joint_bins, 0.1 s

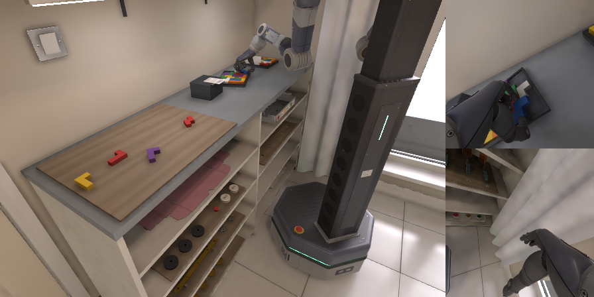R joints -24 17 143 51 25 -59 -136, 220 -331 625, -1 0 -100, 100 1 -1, 96, tips 15 -12 123, 21 106 124, 4 106 125, -13 107 122, -28 104 102. L joints -16 21 20 77 -38 -78 60, 521 295 894, -1 -2 -100, -45 -89 2, 21, tips 17 -22 107, 17 -71 108, 6 -45 62, -10 -43 56, -22 -41 51. Torso joints 717. Base. Camera -799 711 1327, 81 -17 -56, -23 -97 -4

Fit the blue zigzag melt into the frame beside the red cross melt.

128 128 128 128 128 128 128 255 128 128 128 128 128 128 128 128 128 128 128 128 128 128 128 128 128 128 128 128 128 128 56 128 130 128 128 126 128 128 128 128 128 128 128 128 128 128 128 128 128 128
